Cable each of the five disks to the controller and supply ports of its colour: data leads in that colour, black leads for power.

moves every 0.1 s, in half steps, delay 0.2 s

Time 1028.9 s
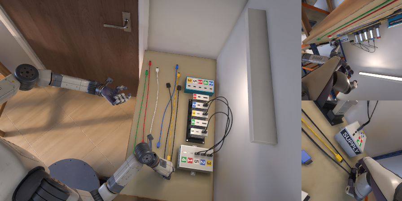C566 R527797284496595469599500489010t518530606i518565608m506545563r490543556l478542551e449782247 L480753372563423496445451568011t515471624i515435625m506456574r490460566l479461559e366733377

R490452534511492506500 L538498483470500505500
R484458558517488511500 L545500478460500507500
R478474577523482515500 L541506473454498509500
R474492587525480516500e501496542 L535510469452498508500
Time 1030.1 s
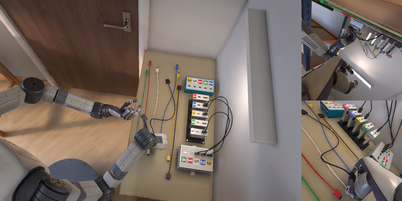C566 R514789325472596509594526521010t518530606i518564608m506545563r490543556l478542551e457779263 L492762357574456550448509585011t515471624i515435625m506456574r490460566l479461559e368748366

R466474578529504530500t501515493i503485492e514490531 L479538457452500510500
R465472576527506530500t501513494i502488494m500500499e516488524 L486538463452502510500
R467470569524508529500t501514493i503486493e513488523 L498538473454502509500
R470470561524508527500t500510495i501490495e512490519 L511536485459502510500
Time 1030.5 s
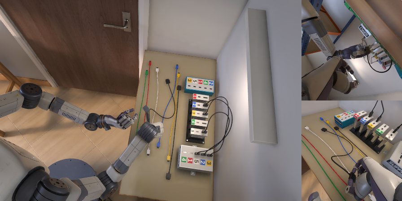C566 R506785342454585527588539527010t518530607i518564608m506545563r490543556l478542551e461776269 L487770349577481560447532578011t515471624i515435625m506456574r490460566l479461559e363756362

R478474547519506522500t501508496i501492496e507494517 L523524504472500506500
R483482534513504516500t501507497e506494510 L528512517486500503500
R492490518506502510500e504496505 L520504514
R498496505e502498499 L508502505
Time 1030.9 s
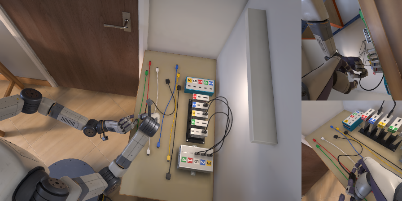C566 R501778354442570541582550529010t518530606i518564608m506545562r490543556l478542551e462775272 L490777347578500562445548569011t515471624i515435625m506456574r490460566l479461559e366758358

Re501500497
hold
hold
hold
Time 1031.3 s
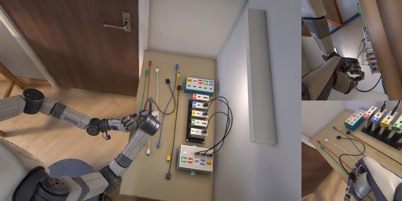C566 R500777356440568543580552529010t518529607i518564608m506545562r490543556l478542551e463774272 L492777348578501562445548569011t515471624i515435625m506456574r490460566l479461559e367757358

L509500507498500501500t500498500i500501500
R500500500 L518498512496498501500t500489497i501510497m500500498r500500499l500500499e509504490
L524498517t500497499i500503499m501500500r500500501l500501500e511508483
L524500517499498503500t501489497i502510497m500500498r500500498l500500499
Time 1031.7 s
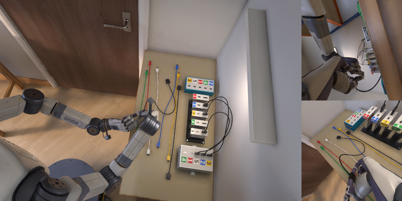C566 R500777356440568543580552529010t518529607i518564608m506545562r490543556l478542551e463774272 L494777349578502562445549568006t515468624i516438625m506456574r490460566l479461559e368757358

L521502515t500501501i500498501m500500501r500500501l500500501
L515498511t501491498i501508498m500500498r500500498l500499499
Rt500509496 L507500508t501486495i502514495m500500497r500500497l501500497
Rt500508497 Lt501488496i502512496l501500497
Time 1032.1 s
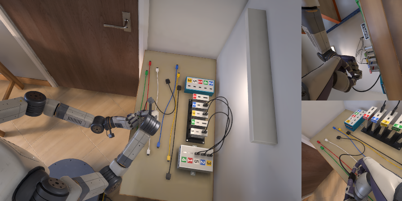C566 R500777356440568543580552529010t519529606i518564608m506545562r490543556l478542551e463774272 L498777352578503563444548567000t516463623i516442624m506456573r490460565l479461559e370757355

Rt500509496i501491496 Li502510497m500500497r500500497l501499498
Rt500511495i502489494m500500501 Lt501492498i501507498m500500497r500500497l500500498
Rt500513495i502487494 Lt502485494i502514494m500500497l500500498
Rt500514494i502486493 Lt502480491i503519491m500500497r500500497l500500498
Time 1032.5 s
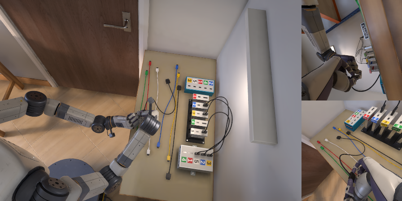C566 R500777356440568543580552530010t519530606i518564608m506545562r490543556l478542551e463774272 L498777352578503563444548567000t516462623i517443624m506456569r490460561l479460555e371757355

Rt500516493i502484492 Lm500500497r500499497l500499498
Rt500517492i503484491 Lt502480491i504520491m500500497l500499498
Li504520491m500500497l500499498
Lm500499498r500499499
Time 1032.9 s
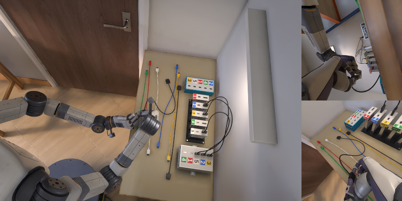C566 R500777356440568543580552530010t519530607i517565608m506545563r490543556l478542551e463774272 L498778352578503563444548567000t516461622i516444623m506456565r490459558l479459553e371757355

L501498504
hold
Lt501481492r499499499l500499499
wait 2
Lt501490496i502509496
Lt500500499i500501500r501500501l500501501
Lt500502500i500498500
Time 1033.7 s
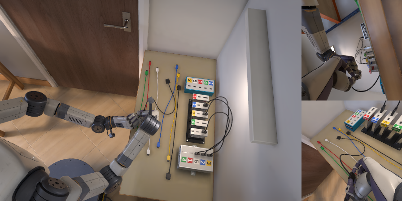C566 R500777356440568543580552530009t519530607i517565608m506545563r490543556l478542551e463774273 L498778352578503563444548567000t516460622i517446623m506455563r490458556l478458551e371757355

Lt500502500
hold
hold
Li499499500
hold
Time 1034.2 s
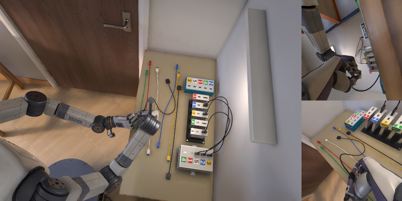C566 R500777356440568543580552530009t519530607i517565608m506545563r490543556l478542551e463774272 L498778352578503563444548567000t517463622i517444623m506455563r491458557l478459552e371757355

hold
Lt499500500i499499501
hold
hold
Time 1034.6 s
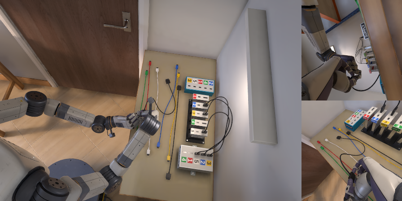C566 R500777356440568543580552530009t519530607i517565608m506545563r490543556l478542551e463774272 L498778352578503563444548567000t517463622i516443623m506455563r491458557l478459552e371757355

Li500501500
Rt500512494i503487493m500500499 Lt499499499
Rt499507497i502491496 Lt499498499i500502499
Ri501492496
L501498504
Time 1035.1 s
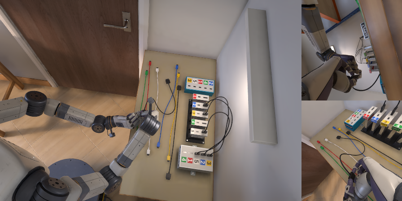C566 R500777356440568543580552529010t518530607i518564608m506545563r490543556l478542551e463774272 L498777353578503563444548567000t516464622i516442624m506455563r491458557l478459552e371757355

L502496506i500502499
hold
Rt500508496i502491496 Lt500497499i501503499
Rt500510495i502490495 Lt499501501i499498501m500501511r499502509l501502508
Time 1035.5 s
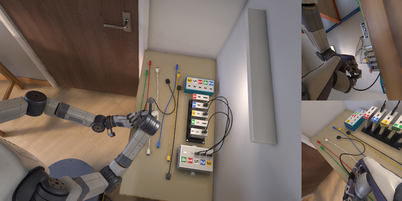C566 R500777356440568543580552529010t518530607i518564608m506545562r490543556l478542551e463774272 L498777353578503563444548567000t516464622i516442623m506455563r491458557l478459552e371757356

Rt500512495i502488494 Lt500492498i501507498m500501509r499502507l501502506
Rt500513494i502487493 L503500501498500501500t502483494i503516494m500500504r499500502l501500502
Rt500515493i503485492 L503500501t502480492i503520491m500500497r500500497
Rt500517492i503484491 Lt502480492i503520491r500500497
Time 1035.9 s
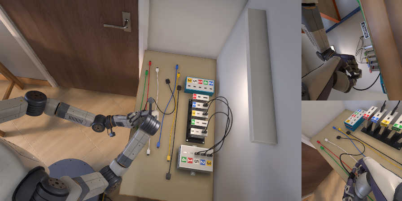C566 R500777356440568543580552529010t518530607i518564608m506545562r490543556l478542551e463774272 L498777353578503563444548567000t516462622i516442624m507456572r490460563l479461558e371757356

Lm500500497r500500497l500499498
Lt502479492m500500497l500499498
R498500501502500499500t501516492 Lt502478490i497519491m500500497r500499497l500499498
Lt503476490m500500497l500499498
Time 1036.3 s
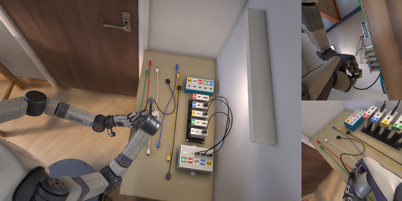C566 R500778356440568543580552529009t517530607i517565608m506545562r490543556l478542551e463774272 L498777353578503563444549567000t516462623i525446623m507456567r490459560l478459554e371757356

hold
Lt508477490i503519492m500499498r500499498l500500498
hold
hold
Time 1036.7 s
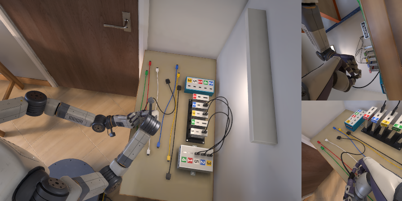C566 R500777356440568543580552530010t518530607i517564608m506545562r490543556l478542551e463774272 L498777353578504563444549567000t513462623i516445623m507456564r490459557l478458552e371757355

hold
Rt501509496i502491496 Lt508478491i503517493r500499500
Rt500499500i500499500
Rt500498500i500502500 Lt508479491i503516493
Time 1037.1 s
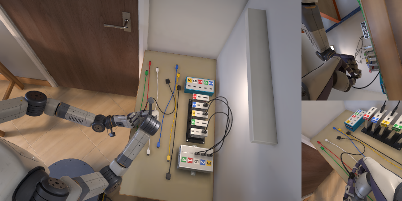C566 R500777356441568543580552530010t518530607i517564608m506545562r490543556l478542551e463774272 L498777353578504563444549567000t513462623i516445624m507455563r490458556l478458551e371757356

Rt499495501i499504500 Lt507480492i503516493
Rt498492500i499508500m500499503r500499502l500499501 Lt506481492
Rt497491500m500498507r500496504l501497503
Rt497491499m500498507r500499505l500499504
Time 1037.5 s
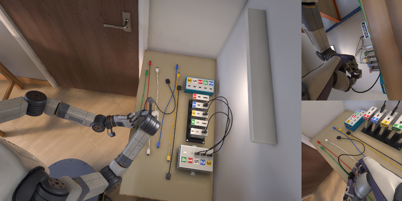C566 R500777356440568543580552529013t519527607i517567608m506545562r490543556l478542551e463774272 L498777353578503563444549567000t516461623i516443624m507455563r490457556l478458551e371757356

Rt497492500m500500506r500499503l500499503
R502492493501500497500t496492500m500501505r500501505l500501504
R514478482502500495500t497493500m500501504l501499504 Lt504482493
R520468464508498488500t496493500l501499504
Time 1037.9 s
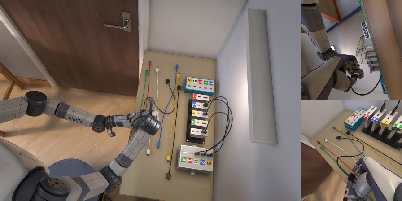C566 R500778356440568543580552529020t519523606i517573608m506543570r490541561l478540555e463774272 L498776353578503563444549567000t516461623i516443625m507455563r490457556l478458551e371757355

R520466447517496478500t496493500m500500502r500500502
R509476441526494466500t498498500m500500501 L504492500497502499500t503485494i502513494
R495490442531492458500t501503500r500499501 L507474497493506498500t503492497i501507497m500499499
R482502449530492456500t502505500r500499501 L514452497487510494500t503494498i501505498
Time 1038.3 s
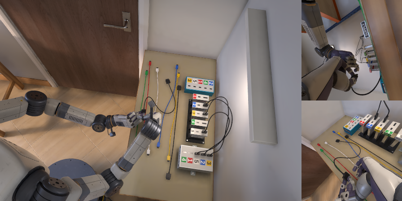C566 R504772349447571547585541534027t515516607i517573608m506543574r490541565l479539559e463776263 L499777354578503563444549567000t516462623i516443624m507455563r490457556l478458551e371756356

R477510457528492461500t501504500 L518432497480514493500
R481512469524494469500t501502500 L522416496475516490500e511462528
R485512478519496478500t500501500e452508437 L522404496472520489500t501494498
R490508487511498485500e476502454 L519402495472522487500t500494498
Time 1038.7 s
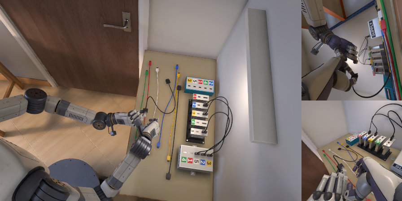C566 R501772339465573559590508544022t516521607i517573608m506544574r490540566l479539559e449782246 L502766353582506556451558565000t518462623i516442624m507454562r490457556l478458551e373752360

L516400496469522486500i501507498
L513400495469520486500
L509400496468520484500
L504402494468522484500e510460520
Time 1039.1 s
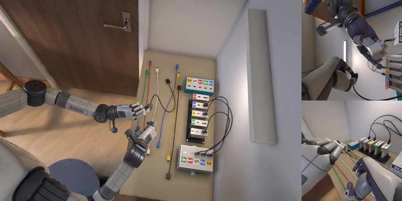C566 R500774337471572563589497545022t516522607i517573608m506544574r490540566l479539559e446782240 L506747351590509542465574558000t518462623i516442625m507454562r490457556l478458551e375743365

L502400493466522483500e508458521
L497404493466520483500e507464517
L493404494465520481500
L491406493467520481500t499494499
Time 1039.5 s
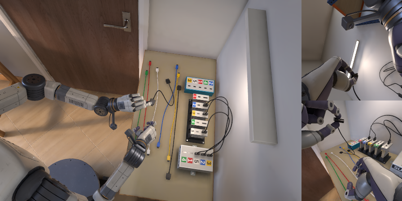C566 R500774337471572563589497545022t516522607i517573608m506544574r490540566l479539559e446782241 L507727349596508526481589542000t518462623i516442625m507454562r490457556l478458551e377735369

L487408494467520481500e505476509
L484408491467520481500e507464512
L482410492467520481500t500493498i501508498e507462512
L481416490467520483500e507458512
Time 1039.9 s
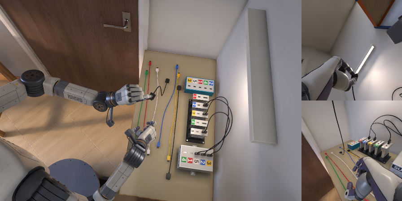C566 R500774337471572563589497545022t516522607i517573608m506544574r490540566l479539559e446782241 L505707347599500511498598521000t517462624i516442625m507454562r490457556l478458551e378730371

L480424493470518484500e506464510
L483438494475514486500t500492497i501509497e505474507
L485454495480510488500e504476505
L490470495488506492500e504476505
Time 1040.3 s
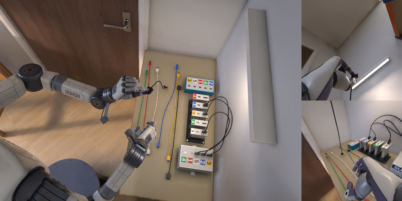C566 R500774337471572563589497545022t516522607i517573608m506544574r490540566l479539559e446782241 L501691345599490499510599499000t516462624i516442625m507454562r490457556l478458551e379723373

hold
L500498500
hold
hold
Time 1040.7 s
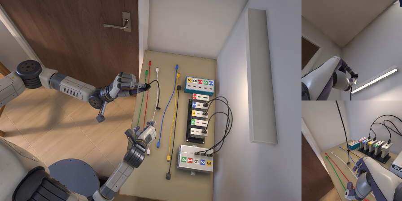C566 R500774337471572563589497545022t516522607i517573608m506544574r490540566l479539559e446782241 L499685344599485496515598491000t516462623i516442625m507454562r490457556l478458551e379720374

hold
hold
hold
Rt501498503i500502504m500500503 L500500500
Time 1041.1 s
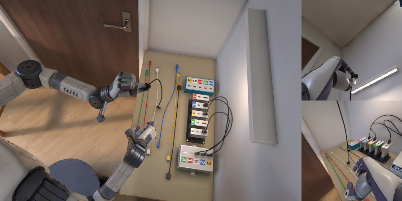C566 R500774337471572563589497545022t516522607i517573608m506544574r490540566l479539559e446782241 L499685344599485496515599491000t516462623i516442625m507454562r490457556l478458551e379720374

Rt501491512i501512513m499504520
Rt502479517i503524516m499522541
Rt499471513i505526511m500547546
Rt499477505i506519503m501551529
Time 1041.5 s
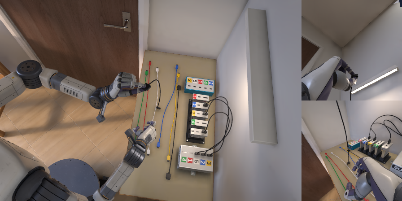C566 R500774337471572563589497545032t518516615i517581618m505544587r490540566l479539559e446782241 L499685344599485496515599491000t516462623i516442625m507454562r490457556l478458551e379720374

Rt497488499i505508499m501538508
Rt498495499m501522500
hold
hold
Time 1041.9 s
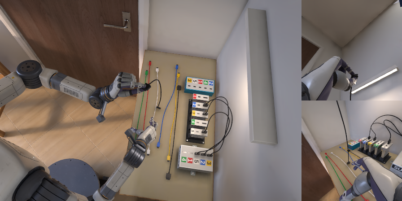C566 R500774337471572563589497545096t516490624i523604625m506598625r490540566l479539559e446782241 L499685344599485496515599491000t516462623i516442625m507454562r490457556l478458551e379720374

hold
hold
R500506504501496491500t500509502i500496500m500494500
R501512508499492481500t500515502i500490500m500488500
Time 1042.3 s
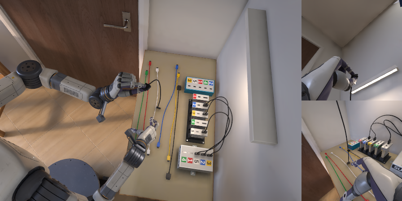C566 R500774337471572563589497545096t515487623i524602625m506606625r490540566l479539559e446782241 L499685344599485496515599491000t516462623i516442625m507454562r490457556l478458551e379720374

R505520513499488470500t500514501m500488500
R508524516498486462500m500488500
R508528521498484456500i500493499m500488500
R506528521496484452500i500490500m500488500
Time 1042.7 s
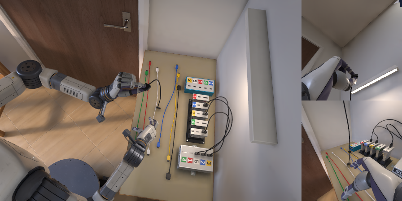C566 R501777339478576561585484550077t515501625i524592626m506594625r490540566l479539559e446782238 L499685344599485496515599491000t516462623i516442625m507454562r490457556l478458551e379720374

R506528521496484452500t500502498i500489500m500488500
R506528521496482452500t500509500i500489500m500488500
R507528523494484451500t500511500i500489500m500488500
R505526524494484451500t500511500i500493500m500495500
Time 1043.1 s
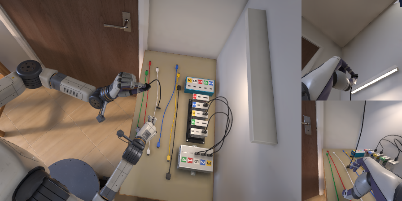C566 R503783343497582557569461560060t515505624i524581626m506579625r490540566l479539559e448780234 L499685344599485496515599491000t516462623i516442625m507454562r490457556l478458551e379720374

R504526526494486451500t500510500i500494500m500496500
R506524526492486452500t500506500i500499500m500499500
R505522530489490450500t500505499i500494499m500495499r500500499
R503518531487492451500t500504500i500498500m500499500r499500500
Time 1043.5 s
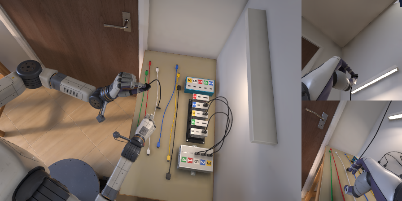C566 R505788348519582554545444569037t515519625i524571626m506571626r490540566l479539559e451779233 L499685344599485496515599491000t516462623i516442625m507454562r490457556l478458551e379720374

R501512536484496453500t500508499i500495499m500496499r500500499
R501504540480502454500t501517496i499493498m500493497r500500497l500500498
R498492544476514460500t500501500i500502500m500502500r500500501l500500501e451520577
R495482547474524465500m500504501r500500501l500500501e449516591
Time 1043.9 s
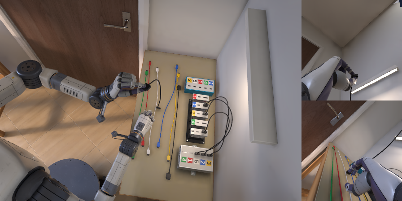C566 R507791354544577547522440577026t515526624i524567625m506567625r490540565l479539559e448781240 L499685344599485496515599491000t516462623i516442625m507454562r490457556l478458551e379720374

R498474550472532472500r500500502e458508602
R506476549473534476500t500496501e475500602
R521490543475532480500e498492589
R535506536480528482500e519488570
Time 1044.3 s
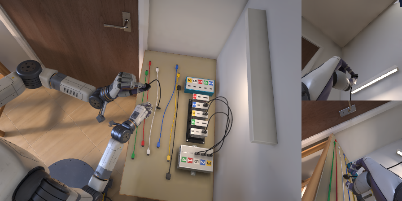C566 R508787363567571523523451584029t515525624i524569625m506569625r490540566l479539560e440783260 L499685344599485496515599491000t516462623i516442625m507454562r490457556l478458551e379720374

R538516522487518488500e537486539
R532520511e543490511
R520514501499502498500e531494497
R508506499
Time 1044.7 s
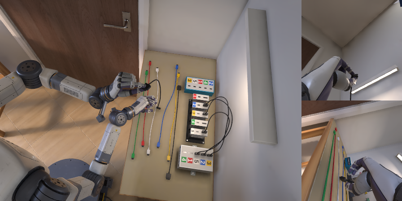C566 R514788369576565503532459585030t515524625i524570625m506569625r490540566l479539560e446781269 L499685345599485496515599491000t516462623i516442625m507454562r490457556l478458551e379720374

R500500500500500500500
hold
hold
hold
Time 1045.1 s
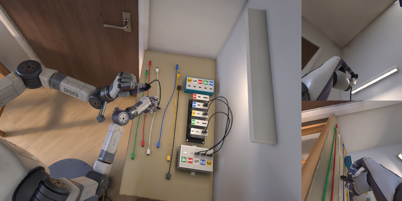C566 R516790369576565502533458585030t515524625i524570625m506569625r490540566l479539560e448781269 L499685344599485496515599491000t516462623i516442625m507454562r490457556l478458551e379720374

R504504500504502500500t500506500i500496500m500496500e505500496
R509508501506502500500e510498494
R515514501509502501500i500495500m500495500e517496493
R519516499509504501500t500504499i500499500m500499500e519496493 Lt500493498i502510497
R519514499t501512497i499495499m500495499r500500498l500501498e519496495
